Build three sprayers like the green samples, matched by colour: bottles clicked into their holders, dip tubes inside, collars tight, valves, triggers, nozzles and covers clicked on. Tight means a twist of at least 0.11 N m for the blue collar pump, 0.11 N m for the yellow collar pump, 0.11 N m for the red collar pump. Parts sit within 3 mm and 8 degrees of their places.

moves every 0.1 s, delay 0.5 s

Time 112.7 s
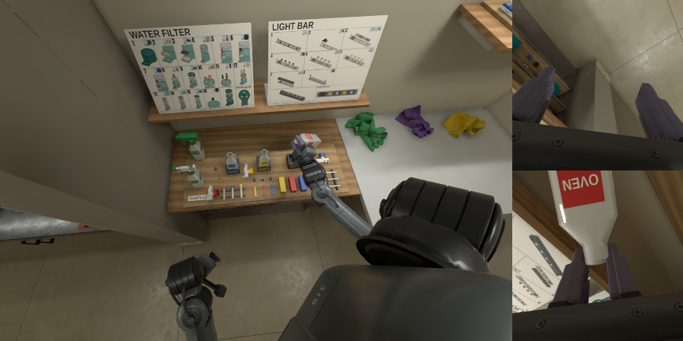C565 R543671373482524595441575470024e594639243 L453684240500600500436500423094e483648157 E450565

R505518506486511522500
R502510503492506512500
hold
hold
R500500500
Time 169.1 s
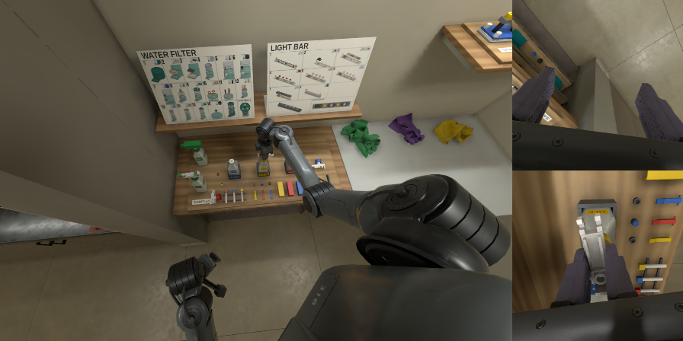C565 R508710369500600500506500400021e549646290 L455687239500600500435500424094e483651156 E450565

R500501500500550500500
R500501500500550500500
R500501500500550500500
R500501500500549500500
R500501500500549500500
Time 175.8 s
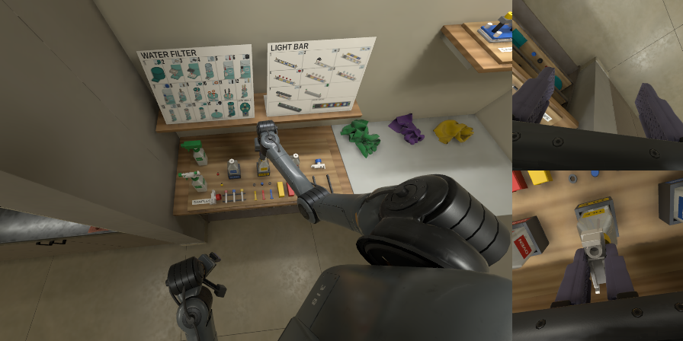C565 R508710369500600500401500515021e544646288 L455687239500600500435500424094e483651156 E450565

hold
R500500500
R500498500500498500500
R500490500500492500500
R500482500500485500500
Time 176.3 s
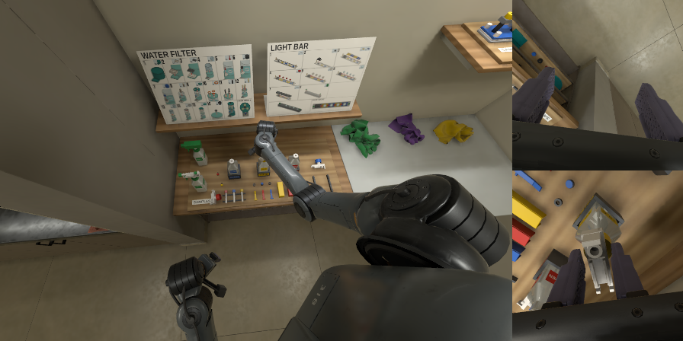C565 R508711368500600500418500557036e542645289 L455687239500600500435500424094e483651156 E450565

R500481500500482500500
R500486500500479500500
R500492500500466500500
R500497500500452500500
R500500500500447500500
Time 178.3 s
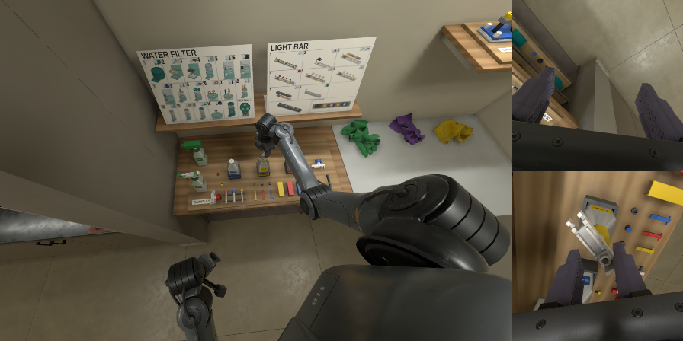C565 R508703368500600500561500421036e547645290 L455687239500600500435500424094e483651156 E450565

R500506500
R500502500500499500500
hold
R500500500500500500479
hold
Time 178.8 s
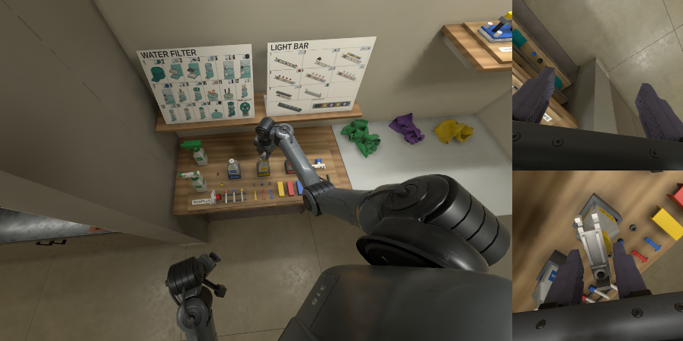C565 R507715368500600500583500444036e549650293 L454692238500600500436500423094e484656155 E450565

hold
hold
hold
hold
hold
hold
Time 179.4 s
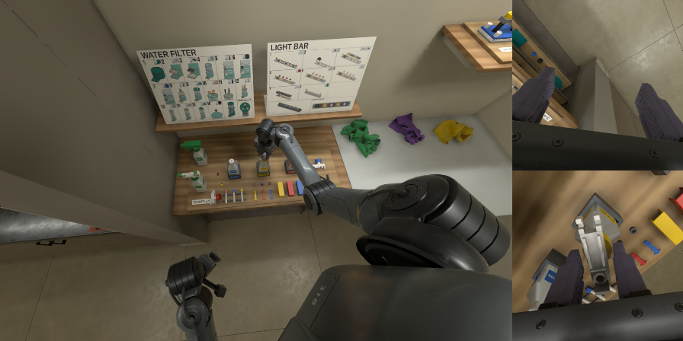C565 R507715368500600500583500445036e549650293 L454692238500600500436500423094e484656155 E450565

hold
R500500500500500500492
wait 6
R500501500500508500500
R500502500500518500500
R500503500500532500500
R501503500500545500500
R501503500500551500500
R500502500500552500500
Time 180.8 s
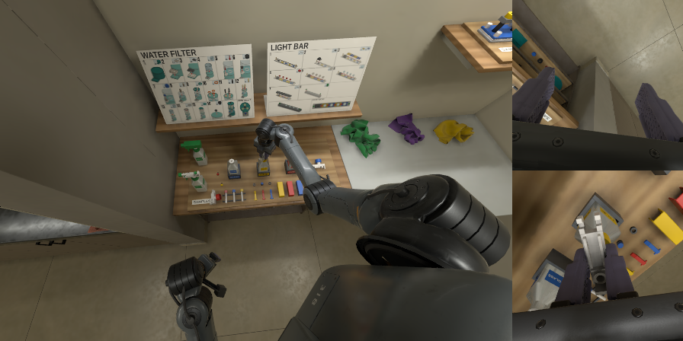C565 R507715368500600500580500441021e549650293 L454692238500600500436500423094e484656155 E450565

R501502500500552500500
R501502500500553500500
R501502500500553499500
R500502500500552500500
R501502500500552500500
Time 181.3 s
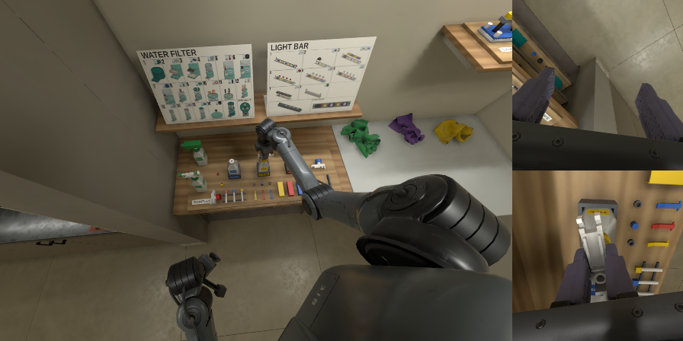C565 R508710369500600500512500401021e549646289 L455687239500600500435500424094e483651156 E450565

R500502500500552500500
R500502499500553500500
R500501499500553500500
R500501499500552500500
R500501500500550500500
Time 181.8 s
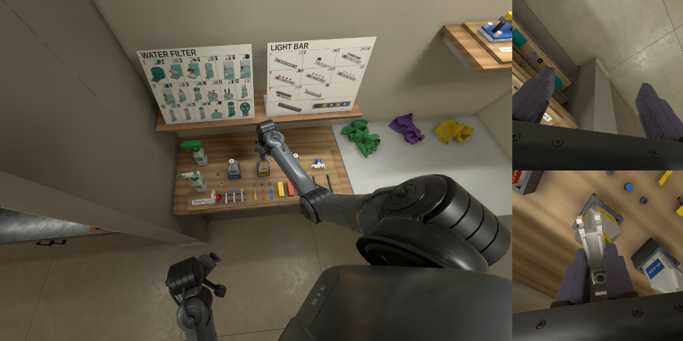C565 R507716368500600500425500434021e546651287 L454692238500600500436500423094e484656155 E450565

R500501500499537500500
R500501499500523500500
R500501499500517500500e492497502
R500501500499515500500
R500501499500509500500
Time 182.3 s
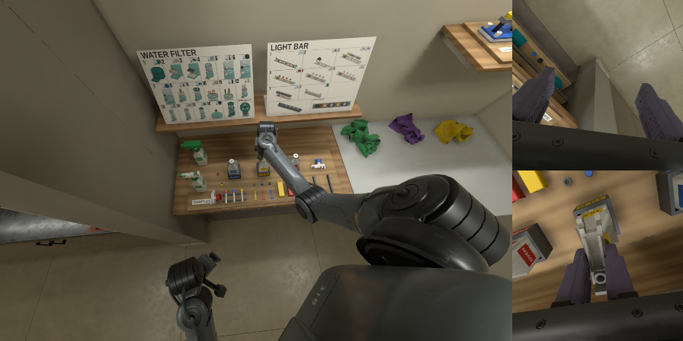C565 R507716368500600500403500526021e542650288 L454692238500600500436500423094e484656155 E450565

hold
hold
R500501499500504500500
R500501500500507500500
hold
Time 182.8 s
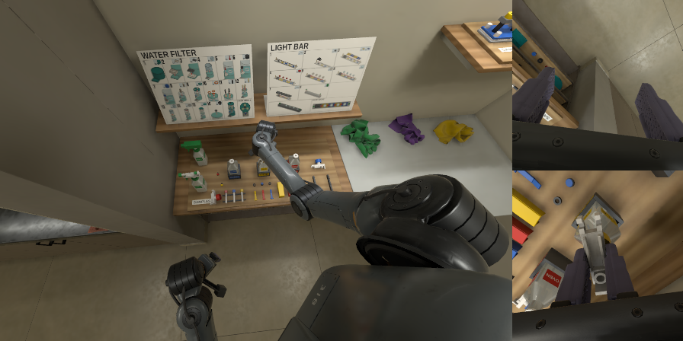C565 R508711369500600500417500555021e539644289 L455687239500600500435500424094e483651156 E450565

R500501499500505500500
hold
hold
R500501500500505500515
hold
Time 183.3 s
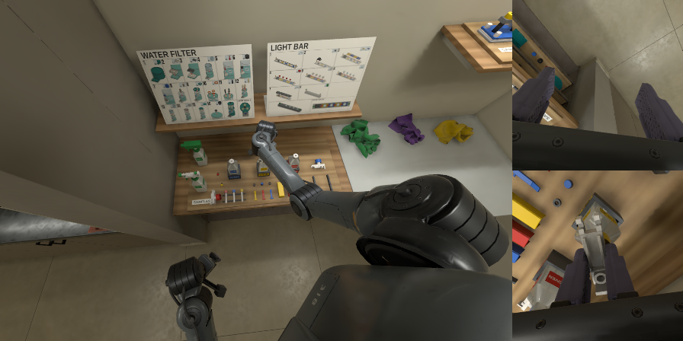C565 R508711369500600500418500558021e539644290 L455687240500600500435500424094e483651156 E450565

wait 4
R500499500
hold
hold
hold
R500487500
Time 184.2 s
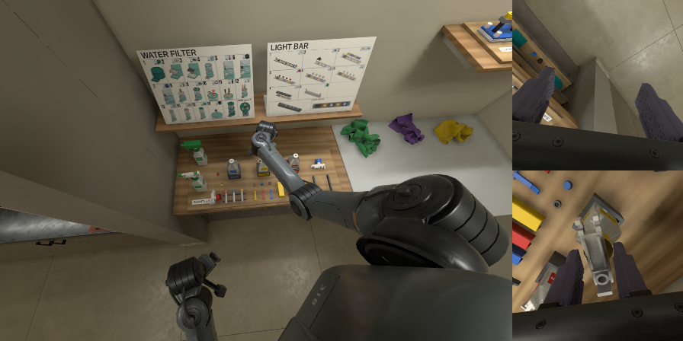C565 R508711369500600500421500561036e539643290 L455687239500600500435500424094e483651156 E450565

R502475500500497500517
R511472502500487499500
R522475502500476498500
R533478503500465497500
R541482504500457496500
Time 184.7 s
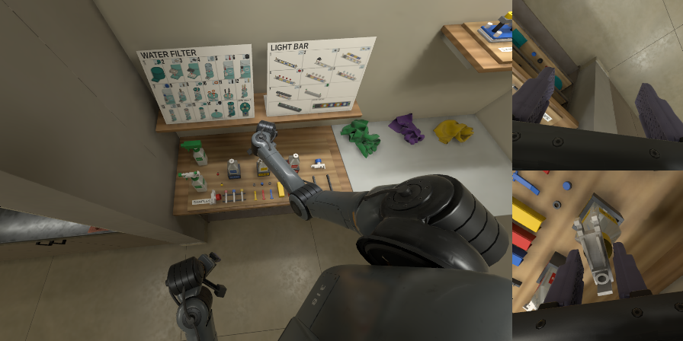C565 R508709368500600500421500561036e540644290 L454687239500600500435500424094e483651156 E450565

R546487506501454495500
R548492508501453495500
R549497509502454495500
R550501509502454495500
R550507509503453494500
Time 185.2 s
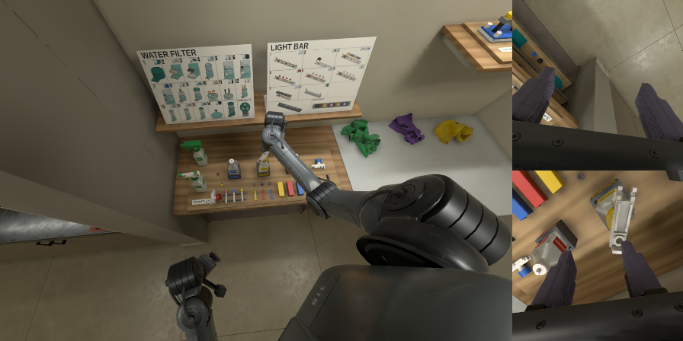C565 R522695370504600502401504514053e557646290 L455687239500600500435500424094e483651156 E450565

R549511511504454493500
R547515510505455492500
R546517510506455491500
R544521509507455490500
R541523509508456489500
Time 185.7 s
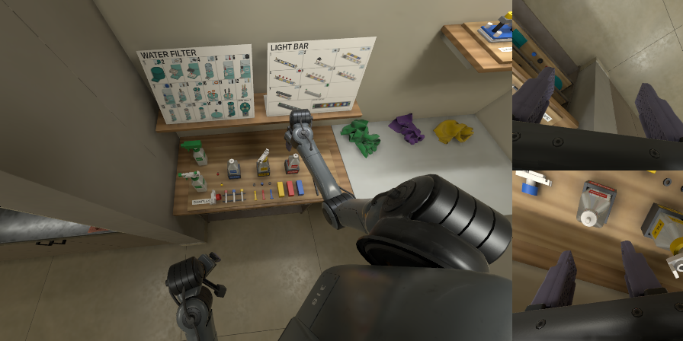C565 R549694375508599512427514433053e566649281 L455687239500600500435500424094e483651156 E450565

R537526508509457487500
R534527507510458486500e539494490
R530529506511459485500e545489490
R525530505512460483500e548485493
R521532503513461481500e544483496
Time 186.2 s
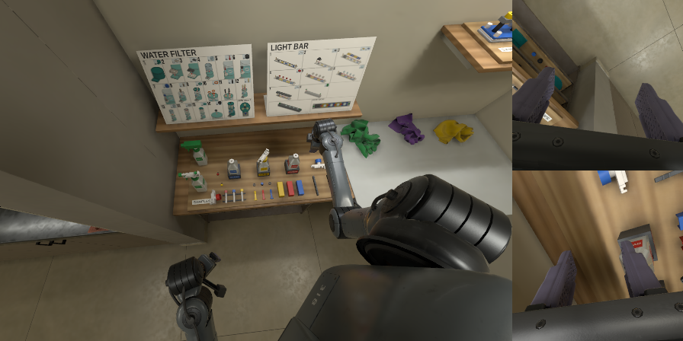C565 R574705380507595530506530405053e572650273 L455687239500600500435500424094e483651156 E450565

R516534501514462480500e536484500
R510536497513463478500e526486506
R506536495511464477500e515490511
R501531494509470479500
R499524494507478484500
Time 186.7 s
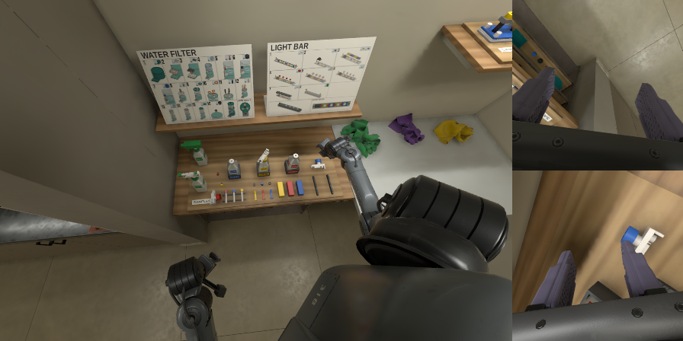C565 R590721383503584554578532446053e595644270 L455687239500600500435500424094e483651156 E450565

R498513496504488491500
R500504499502496497500
hold
hold
R499511505
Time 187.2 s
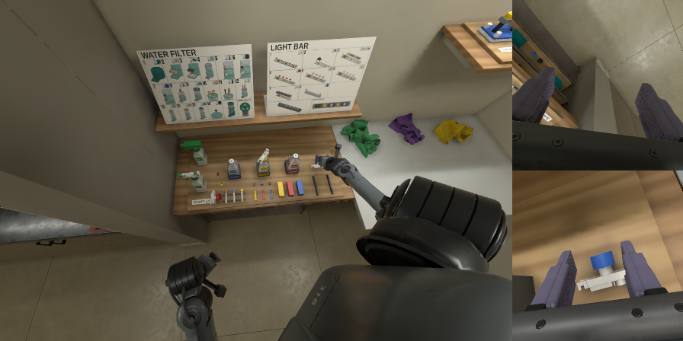C565 R592738381495573568600501505053e602639275 L455687239500600500435500424094e483651156 E450565

R498521509
R497522510
R500520508
R501516507
R499511505
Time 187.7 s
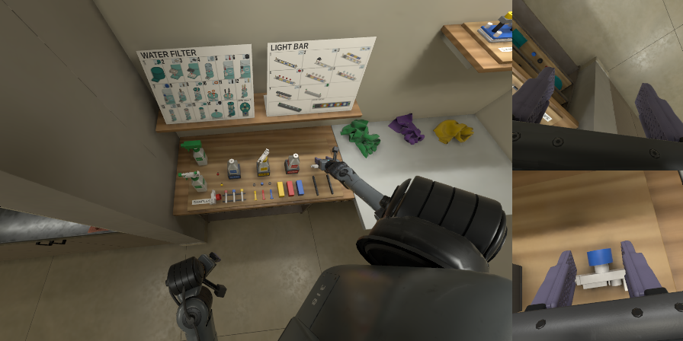C565 R593741381495572569600498509053e601640277 L455687239500600500435500424094e483651156 E450565

R499506502
hold
hold
R500500500500500500460
R500500500500500500460
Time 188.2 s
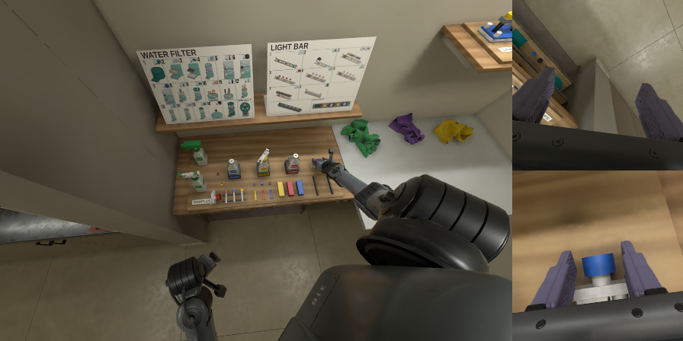C565 R592751385495572569600499509053e588641291 L455687240500600500435500424094e483651156 E450565

R500500500500500500460
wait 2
R500500500500500500460
R500500500500499500490
R500500500500499500490
R500500500500500500490
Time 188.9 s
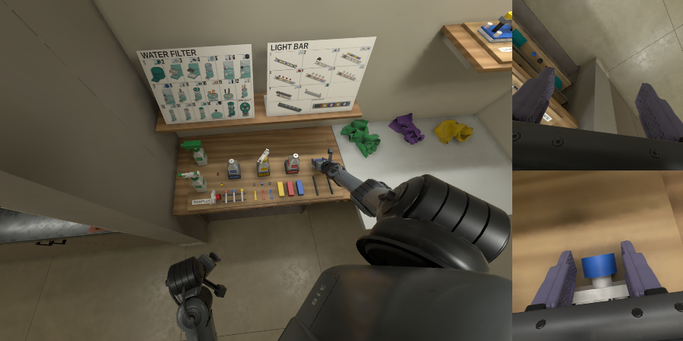C565 R592752385495572569600499509051e588641291 L455687239500600500435500424094e483651156 E450565

hold
R500500500
hold
hold
hold
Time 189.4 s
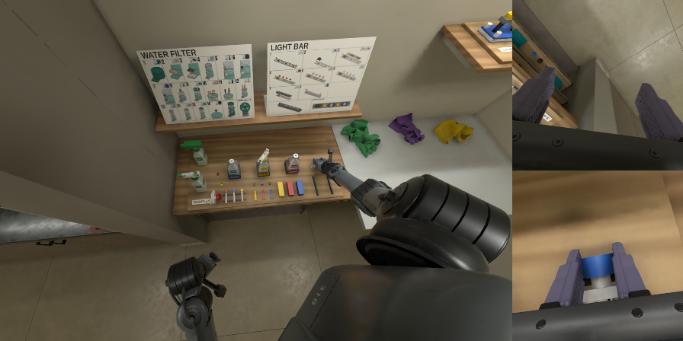C565 R592752385494572569600499509035e588641292 L455687239500600500435500424094e483651156 E450565

hold
R500489500
R498478498499501502500
R493471490498504509500e531498463
R483466484497508518500e526498458
R473461478494512525500e521498455
R467457476492514529500e513499456
R462456476490516531500
R458458477488517531500
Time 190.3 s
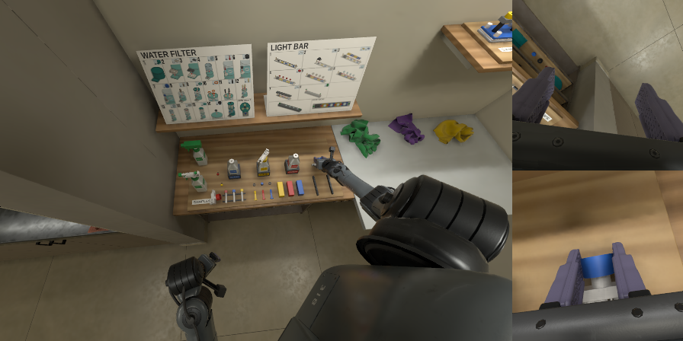C565 R590744384492573568600504506035e597640281 L455687240500600500435500424094e483651156 E450565

R454461479486517531500
R450464481485517530500
R447467484483518529500e473513487
R444471486481519529500e467514493
R441475489480518528500e465514499
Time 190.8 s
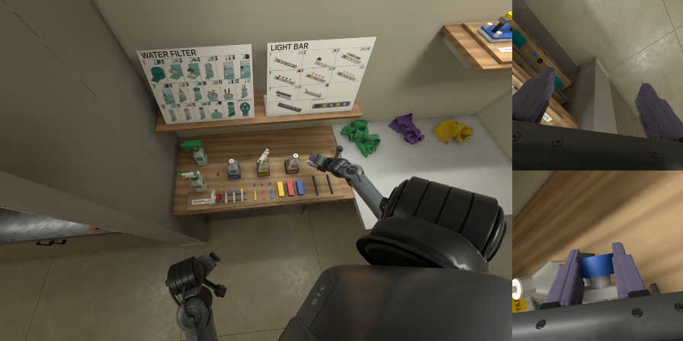C565 R572721371472574561582552475035e602641259 L455687239500600500435500424094e483651156 E450565

R439479491480518526500e462513504
R437484494479518524500e459512507
R437488495478517523500e457510510
R438493498477517521500e455508512
R438498499477517519500e454505512
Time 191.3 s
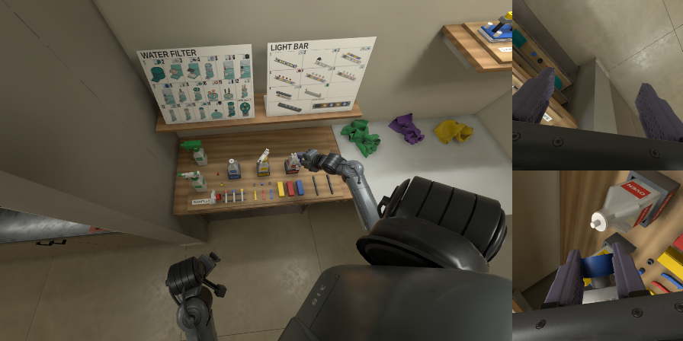C565 R544704362452571551532568434035e588647252 L455687239500600500435500424094e483651156 E450565

R437502501477516518500e454502512
R438506503478515516500e455499513
R440509505481512513500e458497514
R441512505485509510500
R444516506491505506500
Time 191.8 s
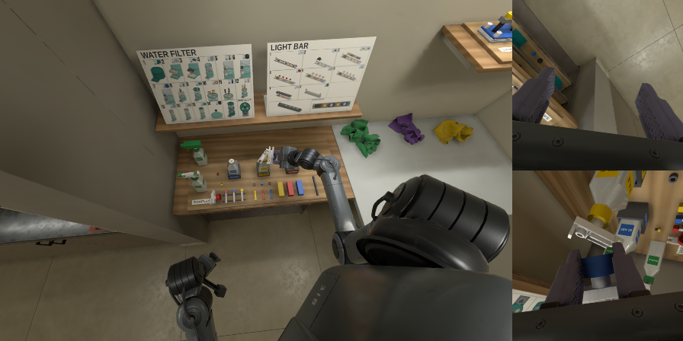C565 R510698360438567540481537409035e564652257 L455687239500600500435500424094e483651156 E450565

R448518508496501503500
R461517508
R475513507501500499500
R489507503
R497502501
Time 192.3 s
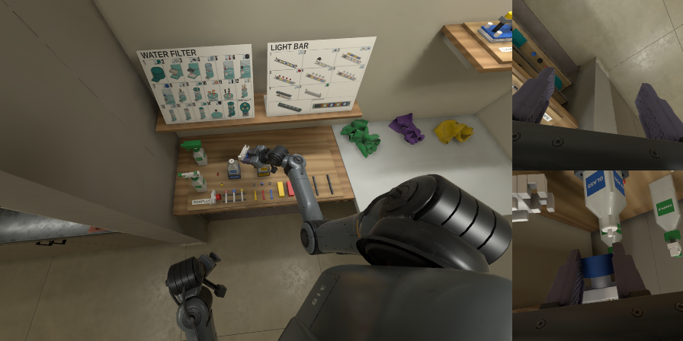C565 R475709362430564531459500409035e543655266 L454692238500600500436500423094e484656155 E450565

hold
hold
R500506501
R500513501
R501515501
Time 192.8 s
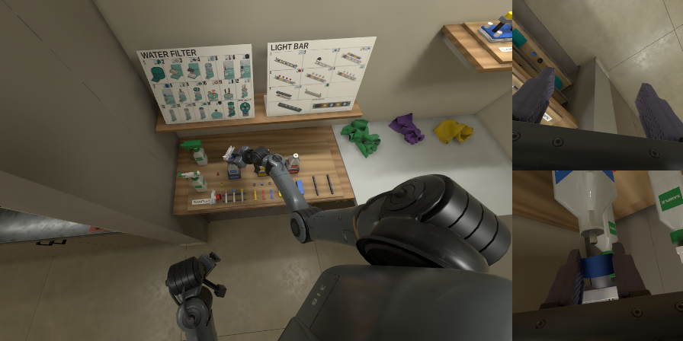C565 R462715364430564531459500409035e538653272 L454692238500600500436500423094e484656155 E450565

R501513500
R502508499499500500500
R503503498
R502502499
R501504500
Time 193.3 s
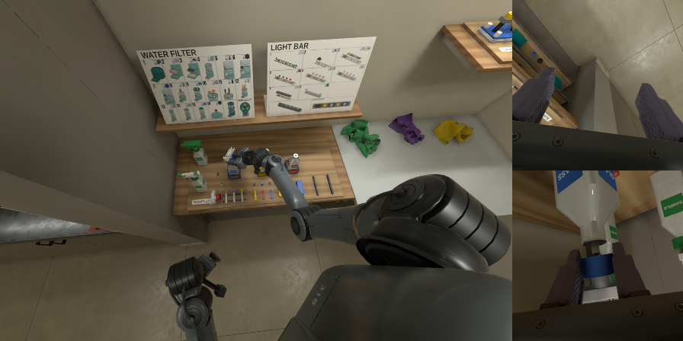C565 R462719365430564531459500409035e538653274 L454692238500600500436500423094e484656155 E450565

R500503501502500504500
R500501501504501509500
R500501500505501511500
R500501500505500509500
R500501500503500505500
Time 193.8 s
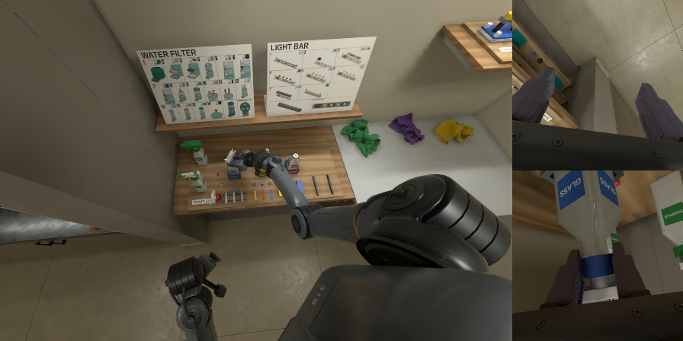C565 R463722364430564531459499409035e539653275 L454692238500600500436500423094e484656155 E450565

hold
hold
R500500500501500501511
hold
hold
